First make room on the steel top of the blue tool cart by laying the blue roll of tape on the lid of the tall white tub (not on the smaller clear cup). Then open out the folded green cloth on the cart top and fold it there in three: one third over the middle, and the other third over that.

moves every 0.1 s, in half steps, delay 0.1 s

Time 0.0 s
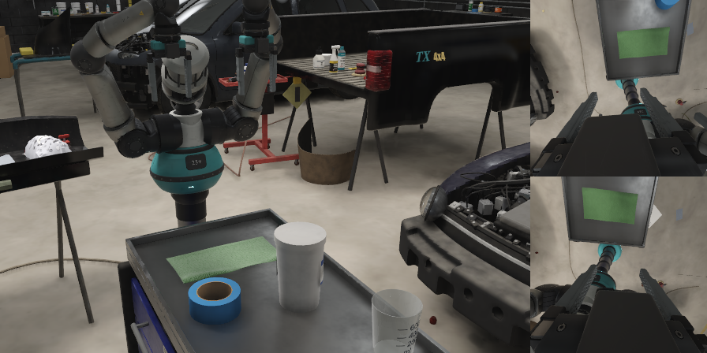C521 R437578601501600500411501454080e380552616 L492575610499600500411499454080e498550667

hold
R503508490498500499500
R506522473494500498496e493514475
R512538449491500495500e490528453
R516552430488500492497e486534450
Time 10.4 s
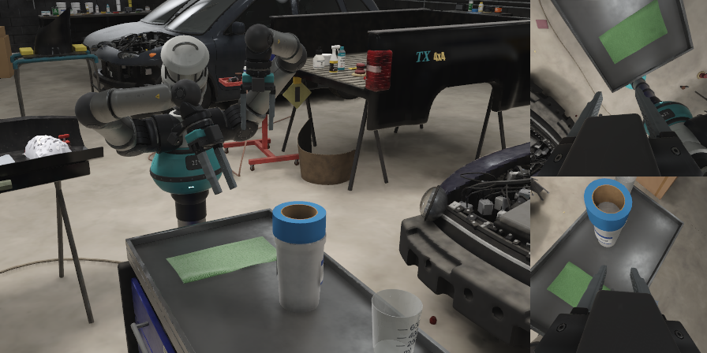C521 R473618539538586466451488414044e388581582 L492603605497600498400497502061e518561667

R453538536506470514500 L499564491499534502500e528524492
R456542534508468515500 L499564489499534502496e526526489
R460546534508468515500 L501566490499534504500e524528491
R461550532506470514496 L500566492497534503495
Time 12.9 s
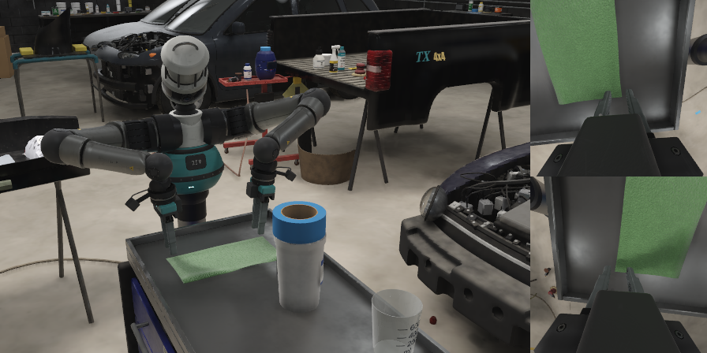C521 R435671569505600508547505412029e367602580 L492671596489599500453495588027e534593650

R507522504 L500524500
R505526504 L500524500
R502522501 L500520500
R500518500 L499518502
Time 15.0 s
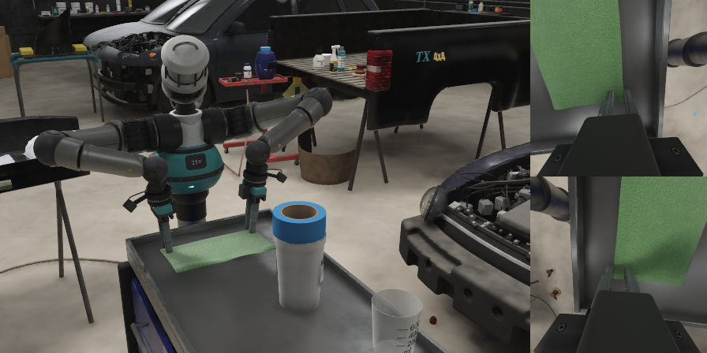C521 R430677580505599509547506412016e362604582 L486676607489599501453494588015e535593652

R502504492511500505495 L505502491511500505495
R502504494507500504500 L504502493508500502496
R501504498504500501497 L503502497502500501497
R498504499502500501500
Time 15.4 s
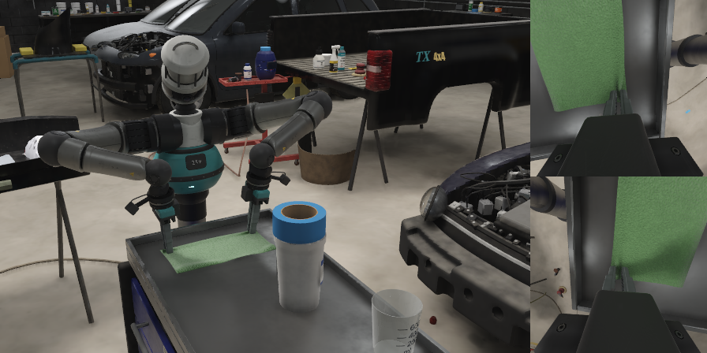C521 R431677579502599515547512412006e365604580 L487676605486599507453487588003e535595651

R497504501502500501497 L500502500500500500497
hold
hold
L500502500502500501504
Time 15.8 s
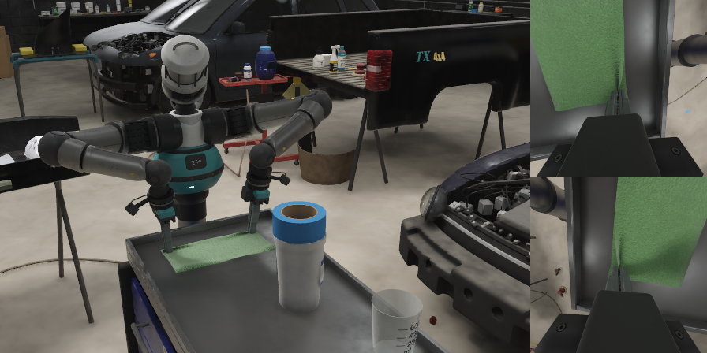C521 R431677579502599515547512413002e365604580 L487676605486599507453488588002e535595651

R501494498500500500500 L501494498500500500500
R502478494496500499504 L504478495497500497500
R507456485492500498500 L509456486493500496500
R512436476491500495500 L512436474489500495500e493466515
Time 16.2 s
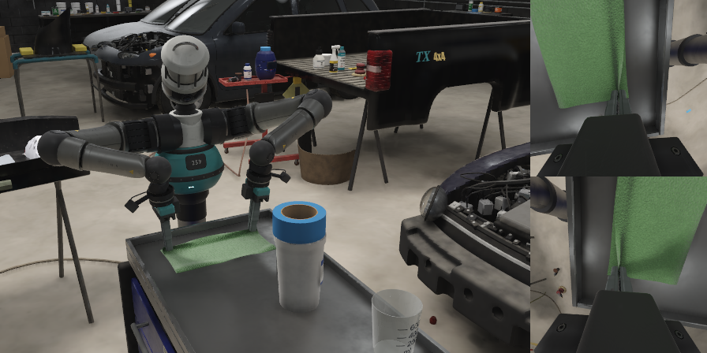C521 R432672577503599512547509412002e364603581 L488671604488599504453490588002e535592652

R519430466489500495500 L520432464487500494500e490464512
R525436455487500494500 L525436453490500493500e490472505
R529446446487500494500 L528446444489500495500e489480496
R534458439489500495500 L532458437487500494500
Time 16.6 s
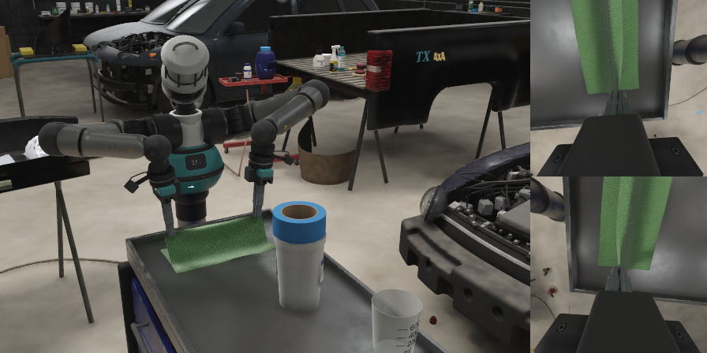C521 R437658568508600504547500412002e367597581 L493657594492600496453500588002e532586653

R536472434487500494500 L534472431488500492500
R539486430488500492500 L537486428488500492500
R540500427488500492500e535496490 L538500426487500494500
R539514428487500494500 L538514426485500493500e487512473
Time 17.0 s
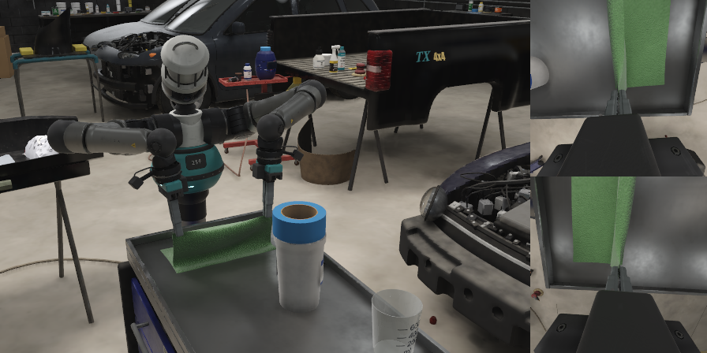C521 R445655552513599495547490412002e374596579 L501653579497599487453510588002e530587648

R536524432487500494500 L537526430485500493500e486516471
R534536433487500494500 L534534433487500494500e488522471
R532546439486500491500 L530544438487500494500
R532552445486500491500 L529552442485500493500
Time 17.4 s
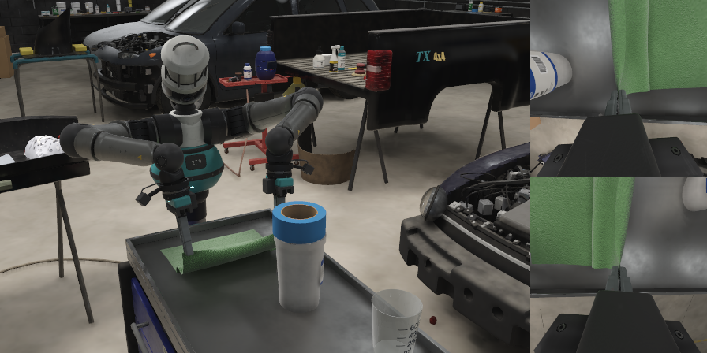C521 R453662538518597486546479414002e382599576 L509661564502598478454520586002e527592641

R526554451487500494500 L526554451487500494500
R520548462491500495500 L518548462489500495500
R515540473493502496500 L513540473491500495500
R510530482493500496500 L508530482
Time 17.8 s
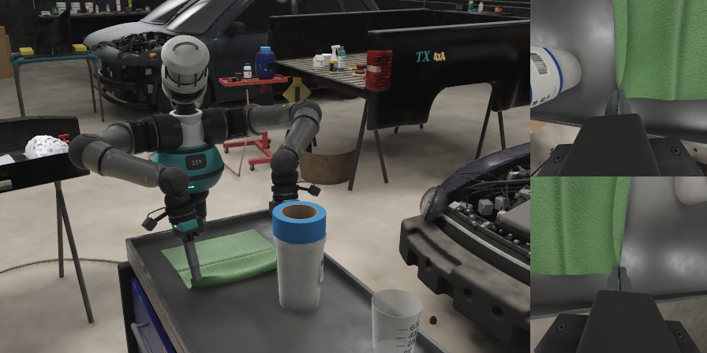C521 R458673529521596479545472415002e387605574 L514672555506595470455529584002e526599637

R505520491 L505520491496500499500
R501508496
hold
hold
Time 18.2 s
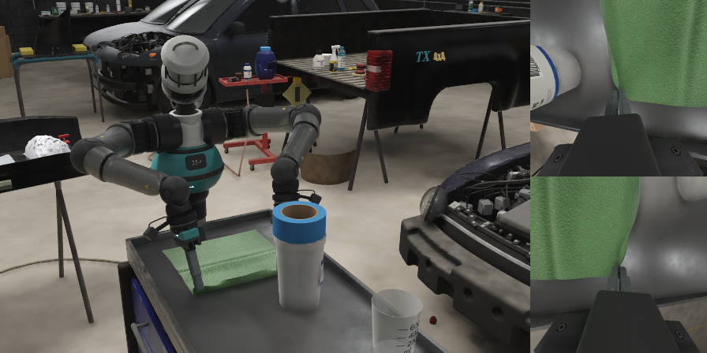C521 R458675528522595477545469416002e387607574 L514674554507595469455531584002e526601636

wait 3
R500500500500500500514 L500500500500500500514
hold
L501500498
hold
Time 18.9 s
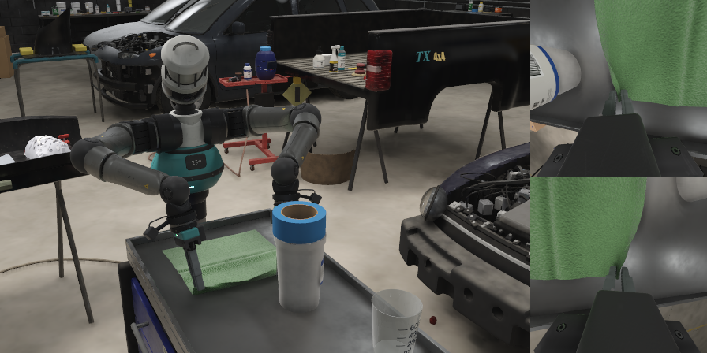C521 R458675528522595478545470416016e387607574 L514674554507595469455531584016e526601636

hold
hold
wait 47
R505500491 L505500491
R514500477 L512500476
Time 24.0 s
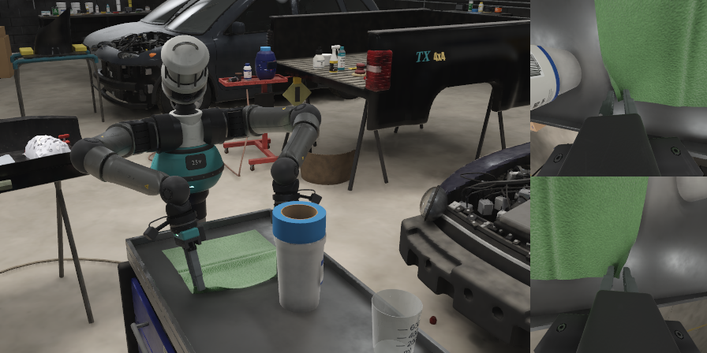C521 R459675527522595477545469416016e388607574 L515674553507595469455531584016e525601636

R518500468 L517500466
R520498464 L518498462500500500512
R515488473501506498500 L509478471e478498483
R505480491501512496500 L497458489500496500500e483476493
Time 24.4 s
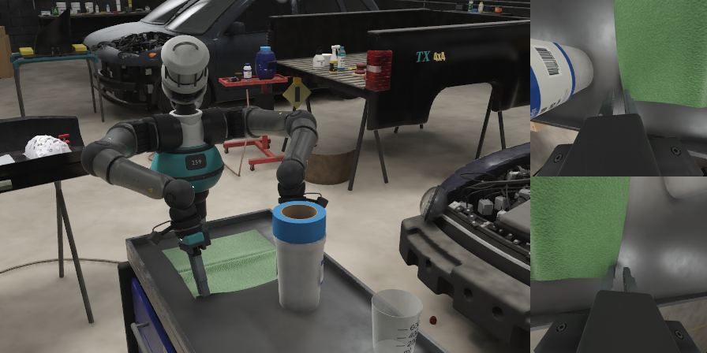C521 R462674520522595478544470415016e395609573 L518673546506595469455530584026e521604631

R498480499502520494500 L476458503499486502500
R497490501502528492503e493486502 L453480517501474504500
R497496501504532493500 L438498525504468508500
R497498503505534491500 L433502527504466508500
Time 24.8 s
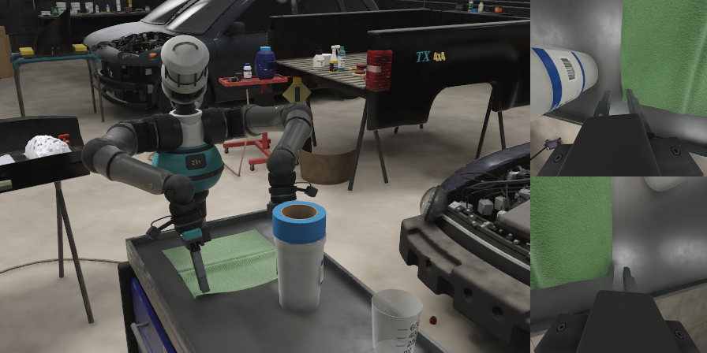C521 R462671520522594475525470408019e394606573 L509667549508595471440528575028e519598631

R494500505505534491500 L432504529504464508500
R494498505505534491500 L430504528504464508500
R497498503505534491500 L431504527504466508500
R497500503505532491500 L431504527504466508500e470480489
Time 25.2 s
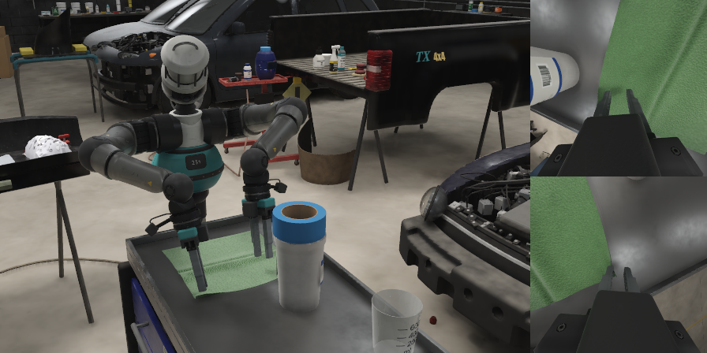C521 R461671521522594473498473404019e392606573 L494668555510596476421523557028e514593629

R494500505505534491503 L431502527503464509500e468478490
R494500505505534491500 L431502527502464507500
R494500505505534491500e493492502 L430504528502466507500
R494500505505534491504 L431504527503466509500
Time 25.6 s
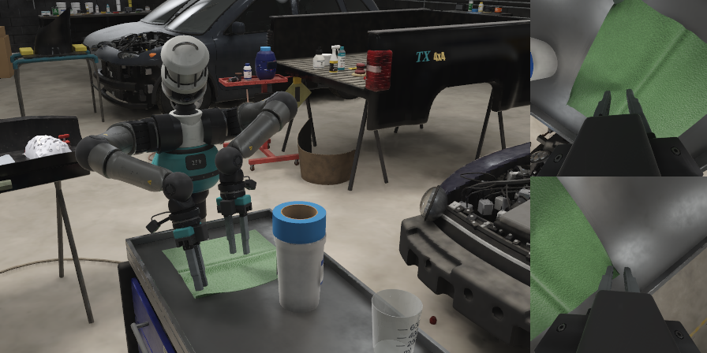C521 R460671522522593471472478407020e390605574 L478668560511597480408517535028e506589626

R496498505505534491500 L431502527503464509500
R496498505505534491500 L431504527504464508500
R494500505505534491500 L429504526504466508500
R495500503505532491500 L429502526502466507500
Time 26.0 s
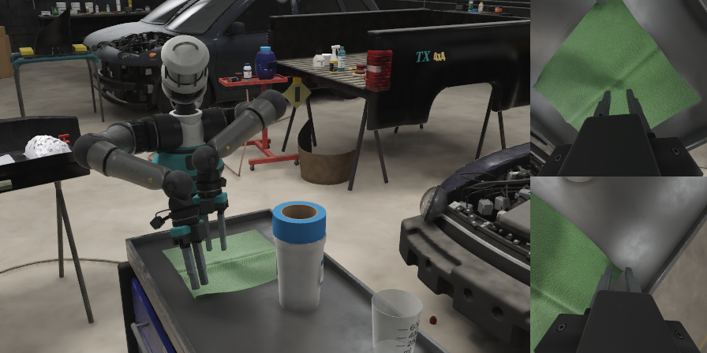C521 R459671523520593469447484417023e389604574 L462669566509598485401511509028e498588623

R495500503505534491500 L431502527502466507500e455490490
R494500505505534491503 L431504527504464508500e454490492
R494500506505534491500 L431504527504464508500
R494500505505534491500e497490503 L430502524501466509500
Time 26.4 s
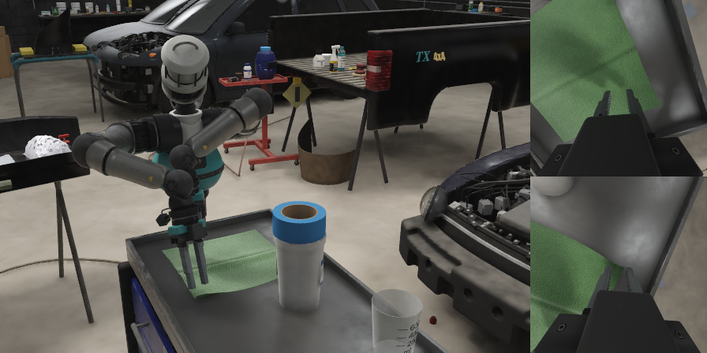C521 R458671524519593468427491433026e388603574 L446670572508599489402506483028e488586621

R496500505505532491500 L431502525501466509500
R498498506505530491500 L433502525502468507500
R497500503504526493500 L445502521503474505500
R496500501502520494500 L460502513503480505500
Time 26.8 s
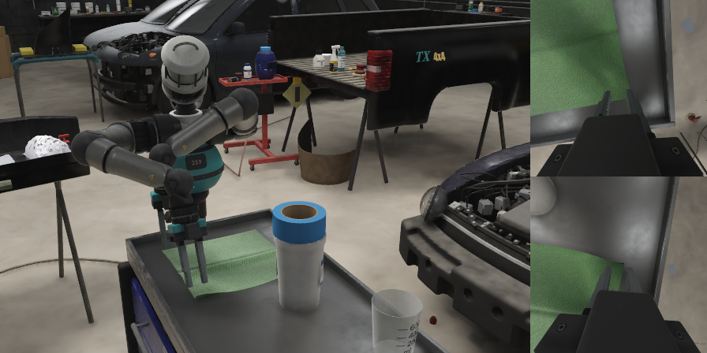C521 R457671525517593467413499451026e388602574 L432670577505600492408501460028e479586620

R499500502501512496500 L479502508501488504500
L492502504
hold
hold
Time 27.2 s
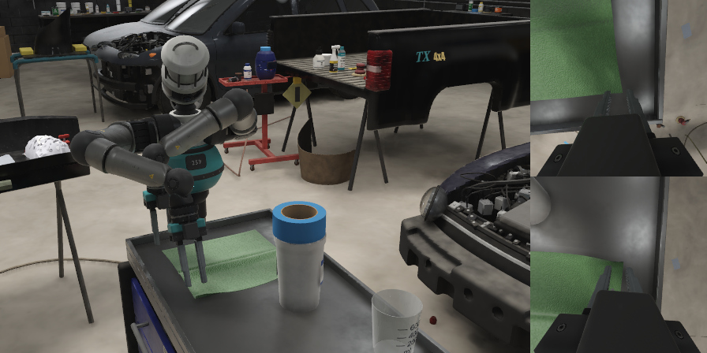C521 R457671525517593467410501456026e387602574 L429670578503600492410499456028e477586620

L504510495
R500502500 L505520489
R497516497 L505522489e503522490
R495530494 L502520492e505524489
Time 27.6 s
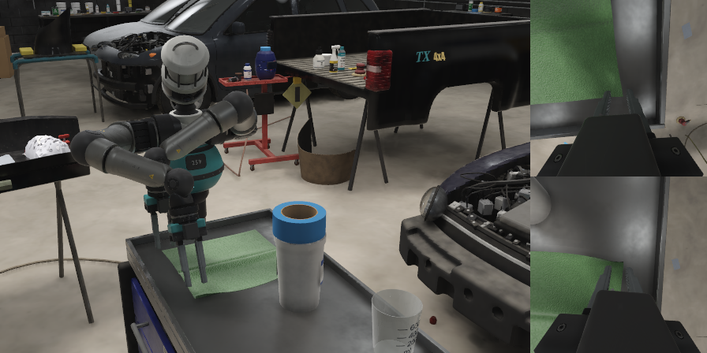C521 R457672525517593467410500456026e387603574 L430674576503600492410500456028e478589619

R497532495 L501518496e505522491
R501524498 L500516500e504518493
R500514500
R500504500500500500495 L499504502500500500495
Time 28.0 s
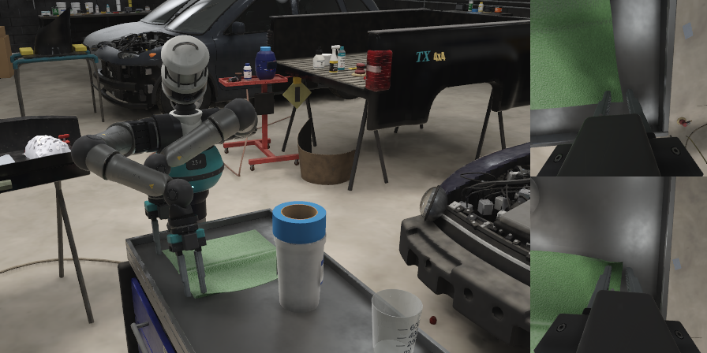C521 R456677525517593467410500456026e388605574 L430676576503600492410500456028e479593617

R504502501500500500494 L504504501
R506502502499500502495 L508504502500500500495
R508502502 L509504505
R507502504500500500495 L509504505500500500495
